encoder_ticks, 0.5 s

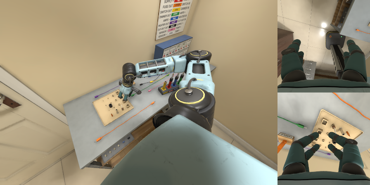R joints 65 84 -77 127 -107 71 124, 410 -310 127, 21 4 -98, -20 98 0, 23, tips 19 -19 131, 19 19 131, -19 19 131, -19 -20 131. L joints 136 67 -115 118 -67 98 -41, 391 269 327, 0 0 -100, 0 -100 0, 112, tips 19 66 131, 19 -66 131, -19 -66 131, -19 66 131. Torso joints 723. Base. Head -52 50. Camera 101 -61 619, 40 -51 -76, -78 -62 0
2784,3001,1167,3494,829,2857,3458,23,19,-19,131,19,19,131,-19,19,131,-19,-20,131,3591,2806,739,3387,1287,3159,1578,112,19,66,131,19,-66,131,-19,-66,131,-19,66,131,723,0,0,2048,1461,2611

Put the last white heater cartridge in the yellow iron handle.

2751,2846,1082,3427,670,2820,3672,23,19,-20,131,19,20,131,-19,19,131,-19,-20,131,3592,2807,740,3388,1288,3159,1579,112,19,66,131,19,-66,131,-19,-66,131,-19,66,131,723,0,0,2048,1462,2612
